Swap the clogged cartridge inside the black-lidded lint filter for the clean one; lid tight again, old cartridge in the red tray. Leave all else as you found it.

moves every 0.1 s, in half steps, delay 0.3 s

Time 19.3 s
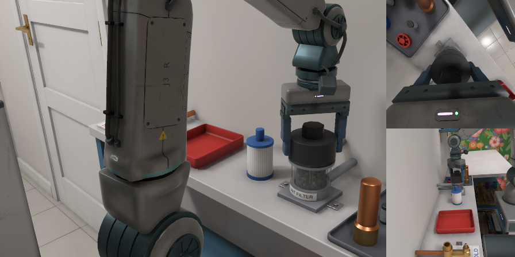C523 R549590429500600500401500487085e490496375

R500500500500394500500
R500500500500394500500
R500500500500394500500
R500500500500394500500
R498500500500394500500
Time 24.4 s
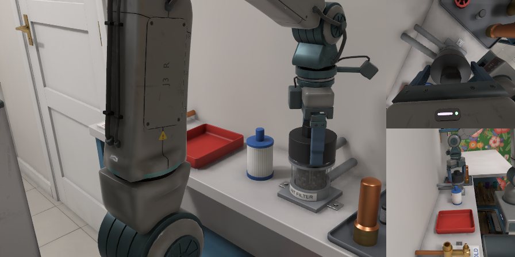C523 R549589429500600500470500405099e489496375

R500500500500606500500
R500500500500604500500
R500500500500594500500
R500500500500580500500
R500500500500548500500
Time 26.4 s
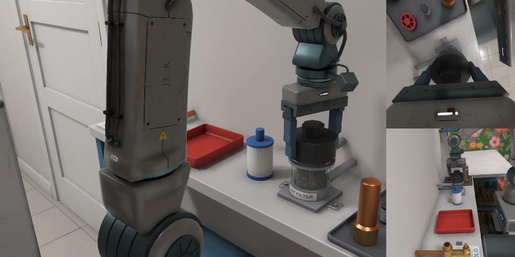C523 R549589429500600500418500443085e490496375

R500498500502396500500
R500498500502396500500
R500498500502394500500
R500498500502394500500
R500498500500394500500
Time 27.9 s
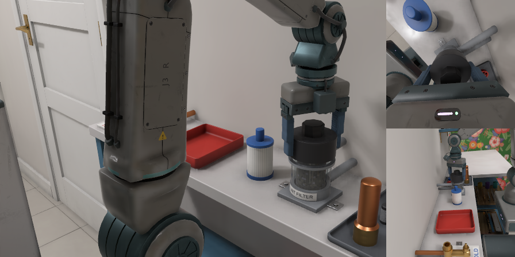C523 R550589429500600500590500544085e489496375

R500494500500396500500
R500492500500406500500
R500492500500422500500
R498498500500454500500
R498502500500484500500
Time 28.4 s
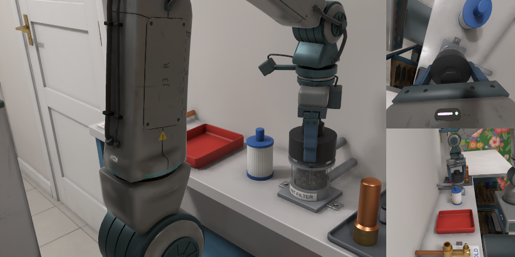C523 R550588430500600500515500599085e489496374

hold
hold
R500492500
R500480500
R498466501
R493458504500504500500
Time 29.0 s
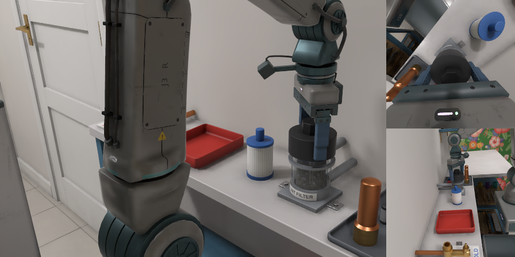C523 R549588430500600501495499600085e489496374

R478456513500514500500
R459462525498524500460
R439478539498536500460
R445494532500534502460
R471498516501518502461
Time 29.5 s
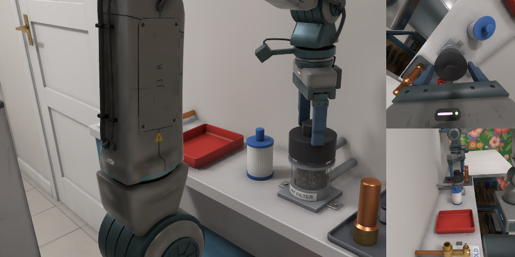C523 R547579430500600501500499600075e486495372

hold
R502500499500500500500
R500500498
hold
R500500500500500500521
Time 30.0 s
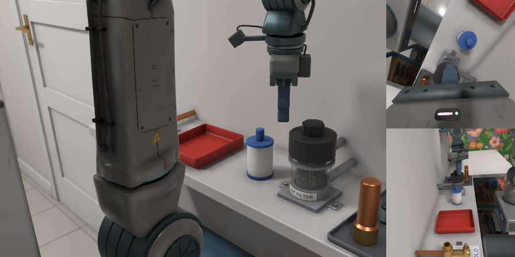C523 R537576437500600500520500598000e483495370

R505496497500506500500
R509492496500514500540
R516490492500528500535
R522490487500542500540
R529490480500554500535
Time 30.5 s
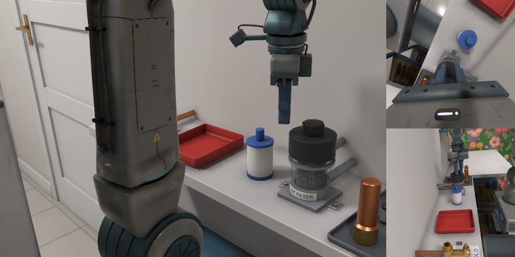C523 R538576436500600500524500597036e483495370

R536490478500564500520
R536494480500560500500
R529498484500552500505
R519498488500538500500
R512498493500524500500
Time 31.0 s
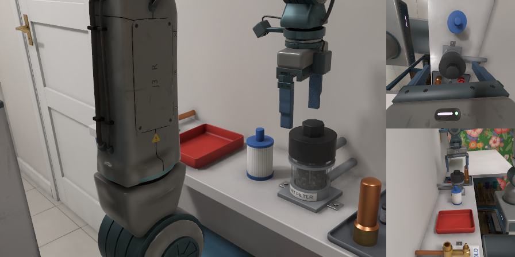C523 R545573432500600500565500576105e484495371

R507500496
hold
R500500500500500500500
hold
hold
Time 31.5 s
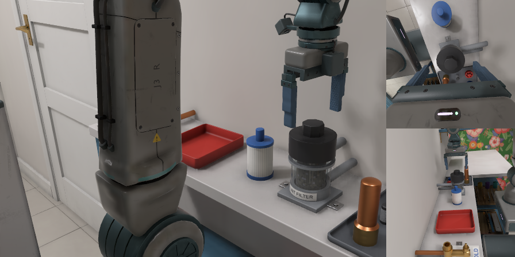C523 R549573429500600500582500557110e486495371

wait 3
R500506500
R500514500
R500524500
R500532500
R500542500
R500546500
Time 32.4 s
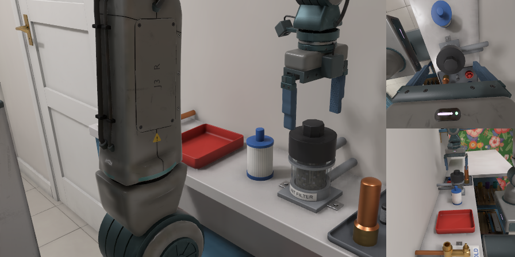C523 R549574429500600500582500557110e486495372

R500542500
R500534500
R500524500
R500514500
R499506498
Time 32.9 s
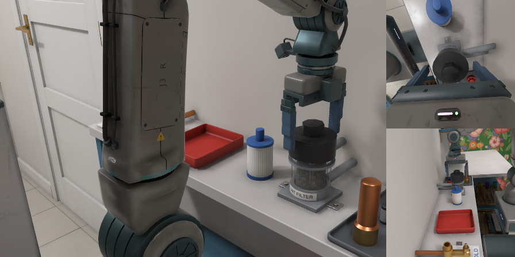C523 R549585430500600500582500557110e488496374

R500502498
R500500500
hold
hold
hold
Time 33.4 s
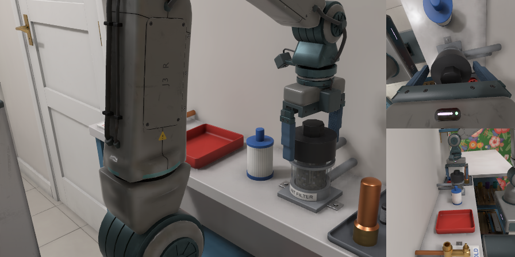C523 R549589429500600500582500557110e489496375

R500500500500500500460
R500500500500500500460
R500500500500500500460
R500500498500500500490
R500498498500488500490
R500498500498464500490
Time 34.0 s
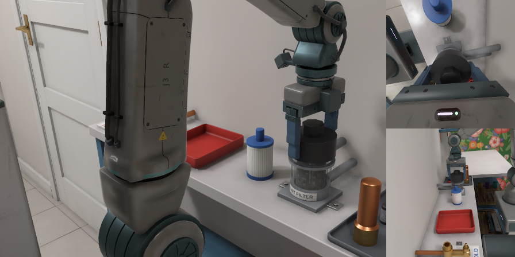C523 R549589430500600500582500557085e489496375

R500498500498442500500
R500496500500420500500
R500496498500412500500
R500496500500412500500
R500496500500412502500
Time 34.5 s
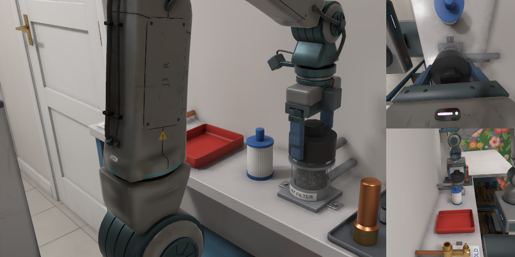C523 R549589430500600500565500576086e489496375

R500496500500412500500
R496496501500416500500
R498494500500422500500
R498494500500442500500
hold
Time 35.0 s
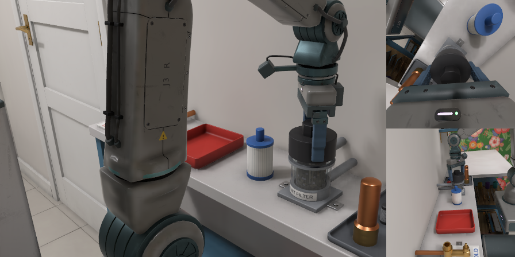C523 R550588429500600500500500600086e489496375

R498496500500484500500
hold
hold
R498492500
R498482500
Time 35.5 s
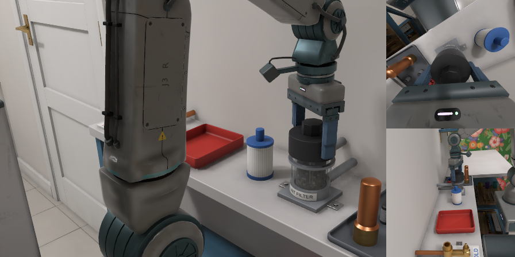C523 R550588429501600500467500594085e489496374

R498468501500502500500
R492458506500506500500
R478456515500518500500
R459464523500532500500
R440478535500548500500
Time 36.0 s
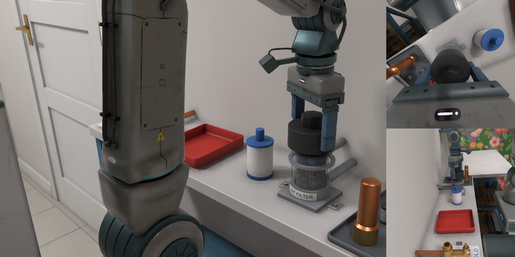C523 R549583430500600500468500595085e488496373

R426492544500560502500
R416500549500568502500
R413504551500572500500
R413504551500572500500
R414506549500568500500
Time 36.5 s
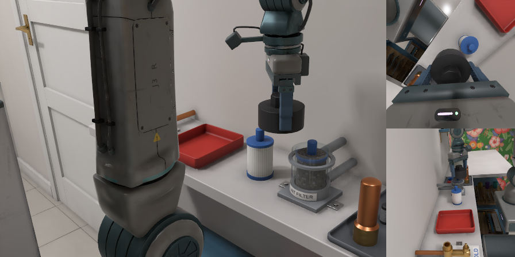C523 R531576440500600500516500599085e482495371

R424518543502560500500
R438534536502552500500
R459556525500536502500
R476574515500520502500
R490586506500510500500
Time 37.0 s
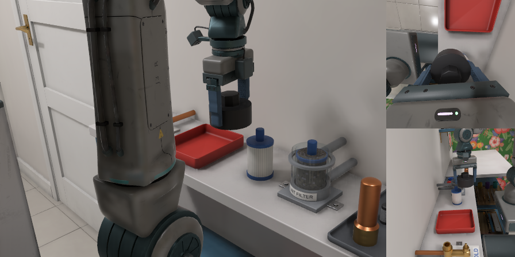C523 R511580451500600500565500576085e481495372

R496590501
R500582500
R500568498
R500550498
R500534500
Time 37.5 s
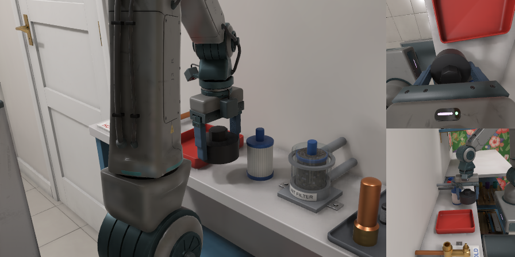C523 R506601454500600499575501566085e487496381

R500518500
R500510500
hold
hold
R500500500
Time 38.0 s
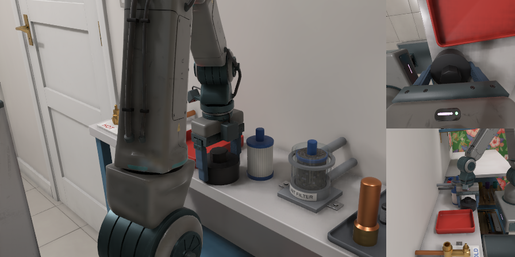C523 R506612454500600500575500566085e491498387

hold
hold
hold
R500500500500500500516
hold
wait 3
